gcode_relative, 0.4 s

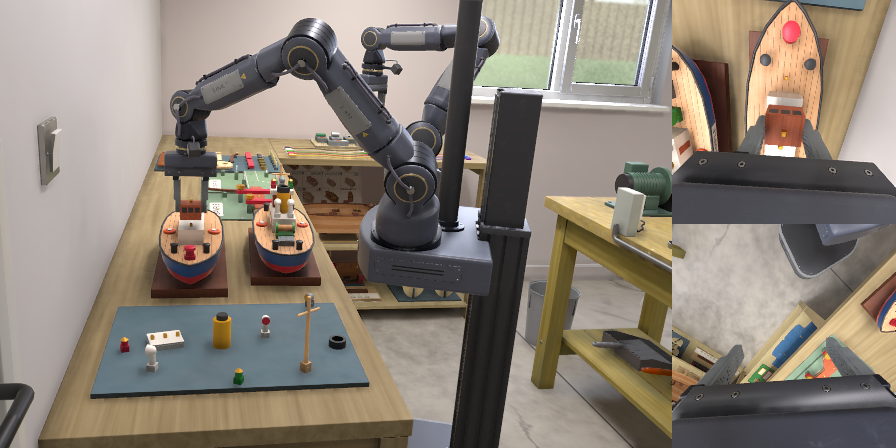R 228 -421 324, 0 1 -100, 43 90 1, 110. L 539 228 168, 0 0 -100, 94 35 0, 45. Base. Camera 4 1571 563, 15 -95 -28, -98 -17 6

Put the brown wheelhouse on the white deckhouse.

T2 G91 G1 X0.0 Y-0.2 Z-12.8 A0.0 B0.0 C0.0 S35.0
